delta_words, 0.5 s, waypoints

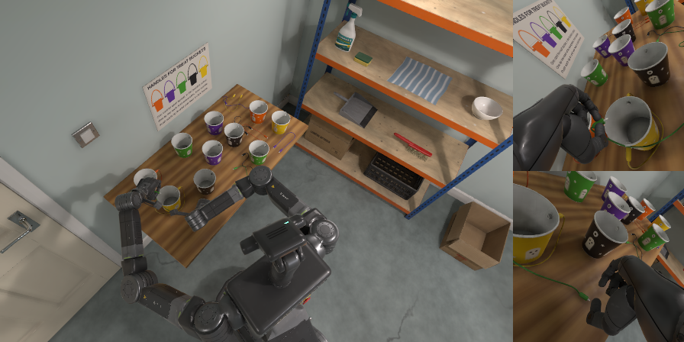R -170 1277 536, -5 100 2, 19 -1 98, 11, tips 18 28 106, 18 66 107, 6 43 74, -10 40 66, -21 39 59. L -366 1188 593, 4 98 17, -22 18 -96, 0, tips 18 -35 106, 19 -54 108, 7 -45 63, -10 -43 56, -22 -42 51. Base. Camera 2143, 6 85 52, 100 -7 0

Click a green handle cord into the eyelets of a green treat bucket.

R right 1 away 1 tipaway 2 ccw 46 tipright 1 open 1t500500500i500500500m499500500r500500500l500500500 L right 0t501488494i503515489m500500500r500500500l501501501 B500500500
